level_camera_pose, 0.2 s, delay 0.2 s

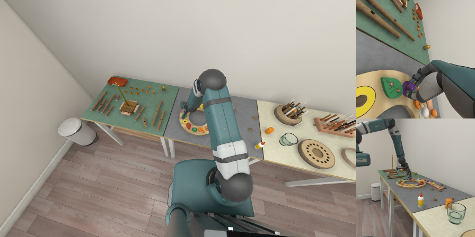R 65 830 605, 27 94 19, -58 0 81, 17, tips 15 29 125, 24 60 126, 6 62 125. Base. Camera 873, 0 85 53, 100 0 0
R516708401527594519442500581017t500500500i500500500m500500500 B500500500

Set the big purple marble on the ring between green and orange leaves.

R516709401527594519442500582022t499496500i500503500m500503500
